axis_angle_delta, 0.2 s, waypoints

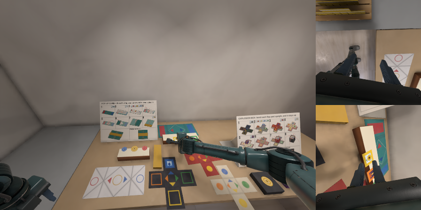R 596 -174 880, 74 -1 -67, 67 2 74, 22. L 271 382 942, 0 -1 -100, 96 -26 1, 65. Base. Camera 120 -6 1432, 86 -6 -50, -6 -100 0

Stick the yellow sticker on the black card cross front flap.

right position: 1.6 -0.1 -2.6
left position: 0.0 0.1 0.0
base: 0.0 0.0 0.0
